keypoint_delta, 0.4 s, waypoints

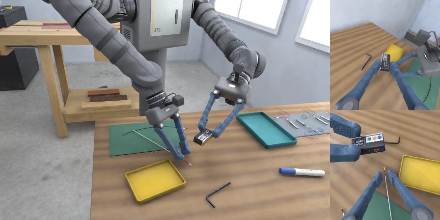R 78 448 503, 47 80 -38, -63 0 -78, 18. L 146 352 501, -52 57 -63, -77 0 63, 28. Camera 476, 3 51 86, 100 -6 0

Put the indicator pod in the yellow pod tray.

R434436527500500500500500500 L474503491529500476486500513
